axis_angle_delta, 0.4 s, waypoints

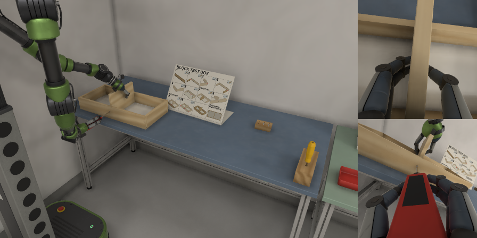R 428 -5 49, 100 -1 -4, 1 -85 52, 35, tips 0 -26 144, 12 25 145, -12 26 146. L 709 -2 93, 50 2 -87, 3 -100 0, 8, tips 0 11 145, 12 -14 146, -12 -14 147. Base. Camera -575 -1167 905, 74 44 -50, 50 -86 -1

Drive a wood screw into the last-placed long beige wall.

right position: 1.1 0.4 0.4; rotation: 0.94 0.07 -0.34 1.5; gripper: 2.0; thumb: 0.0 4.0 -2.1; index: 0.0 -3.3 -1.3; middle: 0.0 -3.4 -1.3
left position: -1.4 0.2 -1.1; rotation: -0.53 -0.55 -0.64 0.7; gripper: 0.0; thumb: 0.0 -3.7 -2.8; index: 0.0 3.1 -1.7; middle: 0.0 3.3 -1.9
base: 0.0 0.0 0.0
